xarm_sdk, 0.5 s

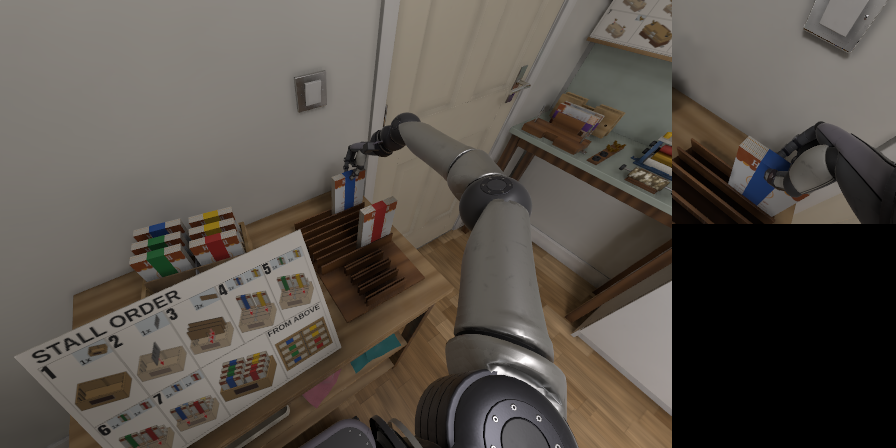R 631 -360 176, -1 40 -92, 100 3 0, 7, tips 13 25 104, 13 52 105, 6 36 59, -8 34 53. Base. Head -29 49. Camera 120 -40 650, 58 -32 -75, -48 -88 0
arm.set_servo_cartesian([631.5, -360.4, 175.5, -180.0, -23.4, 91.7])
arm.set_gripper_position(72)
arm.move_thumb(12.9, 24.6, 104.0)
arm.move_index(12.9, 51.8, 104.9)
arm.move_middle(5.7, 36.2, 59.4)
arm.move_ring(-8.1, 33.6, 53.0)
base.move(0.0, 0.0, 0.0)
head.move(-28.6, 48.7)

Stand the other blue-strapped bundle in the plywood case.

arm.set_servo_cartesian([630.6, -357.6, 233.3, -180.0, -23.4, 91.7])
arm.set_gripper_position(0)
arm.move_thumb(13.9, 39.6, 99.3)
arm.move_index(15.0, 37.9, 99.8)
arm.move_middle(5.8, 36.4, 54.1)
arm.move_ring(-8.1, 33.6, 49.1)
base.move(0.0, 0.1, 0.0)
